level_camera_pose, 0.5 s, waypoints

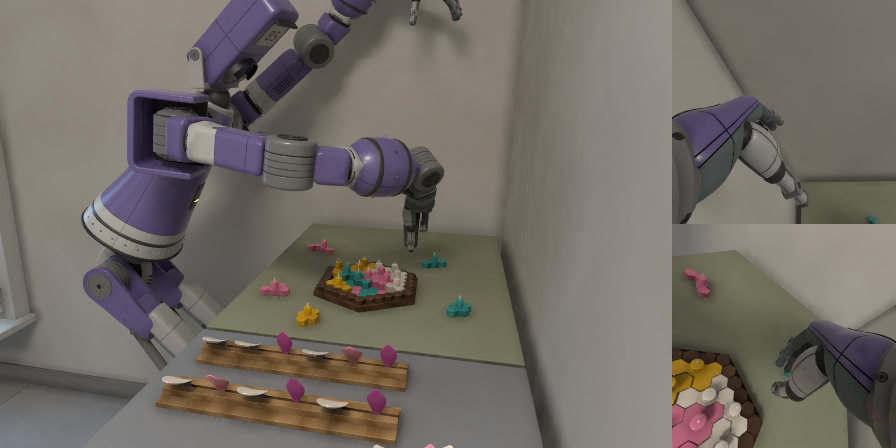R 178 373 1157, -1 100 0, 15 1 99, 22, tips 15 29 125, 24 66 126, 6 66 126, -10 41 66. L 248 -148 1391, 20 95 -23, -97 17 -14, 96, tips 15 12 123, 21 -106 124, 4 -106 125, -13 -107 122. Base. Camera 1251, 0 27 96, 100 -1 0
R545593539499600500515501599022t500500500i500500500m500500500r500500500 L562463598520595477403517486096t500500500i500500500m500500500r500500500 B500500500

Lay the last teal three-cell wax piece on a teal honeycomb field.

R561597552500600500552500585023
